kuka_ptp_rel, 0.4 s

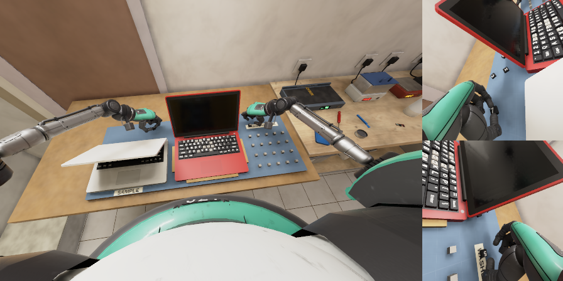R joints 24 45 -36 83 64 -46 -40, 515 -265 893, 13 -12 -98, 66 75 0, 15, tips 17 26 107, 17 68 108, 6 44 74, -10 40 66, -21 39 59. L joints 60 46 -87 68 107 -36 -50, 532 225 889, -1 1 -100, -59 81 1, 4, tips 18 -32 106, 19 -60 108, 7 -44 64, -10 -41 58, -22 -41 52. Torso joints 419. Base. Head -7 58. Camera 71 -7 1464, 53 -6 -85, -11 -99 0

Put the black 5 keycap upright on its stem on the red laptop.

R: PTP_REL {A1 -4.78, A2 -1.50, A3 2.11, A4 6.48, A5 -22.68, A6 0.05, A7 25.50}
R: GRIP(15.1)
L: PTP_REL {A1 2.13, A2 -0.36, A3 -5.64, A4 9.28, A5 -39.28, A6 6.59, A7 58.18}
L: GRIP(0.6)
L: SET_middle({middle_x 0.0, middle_y -1.0, middle_z 0.1})
L: SET_ring({ring_x 0.4, ring_y -1.8, ring_z -0.8})
